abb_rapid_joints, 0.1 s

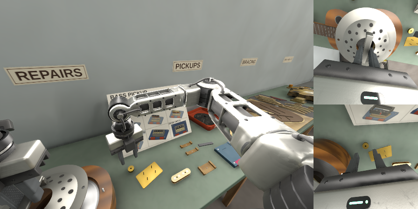R joints 96 35 -97 110 -86 85 -108, 397 -103 85, -1 0 -100, 5 -100 0, 41. L joints 122 38 -107 119 -67 82 68, 352 119 170, 0 0 -100, -13 -99 0, 17. Torso joints 397. Base. Camera 118 -49 441, 75 -48 -45, -54 -84 0
T_ROB_R: MoveAbsJ [96.4,34.7,-97.0,110.2,-85.9,85.3,-107.9], vmax, fine, tool0;
T_ROB_R: g_MoveTo 40.6;
T_ROB_L: MoveAbsJ [121.5,37.9,-107.1,119.1,-66.9,81.6,68.1], vmax, fine, tool0;
T_ROB_L: g_MoveTo 17.1;
Set_torso [397.2];
Set_base [0.0,0.0,0.0];

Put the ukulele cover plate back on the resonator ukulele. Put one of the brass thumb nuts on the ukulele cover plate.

T_ROB_R: MoveAbsJ [95.7,34.7,-97.5,110.7,-87.4,84.3,-107.3], vmax, fine, tool0;
T_ROB_R: g_MoveTo 38.9;
T_ROB_L: MoveAbsJ [119.9,32.7,-106.4,118.2,-67.5,79.2,72.1], vmax, fine, tool0;
T_ROB_L: g_MoveTo 0.4;
